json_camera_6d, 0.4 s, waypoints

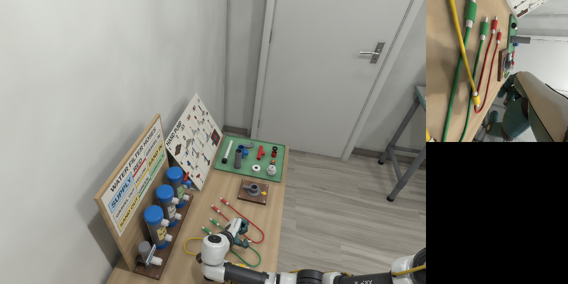R 130 359 1012, 77 42 49, -11 -66 74, 16, tips 18 25 107, 17 69 108, 6 43 74, -10 40 66, -22 39 59. Base. Camera 1001, -1 -74 -67
{"arm": {"position": [0.130, 0.359, 1.012], "rotation": [-0.633, 0.620, 0.463, -0.107, -0.663, 0.741], "gripper": 0.016, "thumb": [0.018, 0.025, 0.107], "index": [0.017, 0.069, 0.108], "middle": [0.006, 0.043, 0.074], "ring": [-0.010, 0.040, 0.066], "little": [-0.022, 0.039, 0.059]}, "base": [0.000, 0.000, 0.000]}

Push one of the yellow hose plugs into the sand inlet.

{"arm": {"position": [0.128, 0.391, 1.043], "rotation": [-0.641, 0.573, 0.511, -0.002, -0.667, 0.745], "gripper": 0.016, "thumb": [0.018, 0.025, 0.107], "index": [0.017, 0.068, 0.108], "middle": [0.006, 0.044, 0.075], "ring": [-0.010, 0.040, 0.066], "little": [-0.022, 0.039, 0.059]}, "base": [0.000, 0.001, 0.000]}
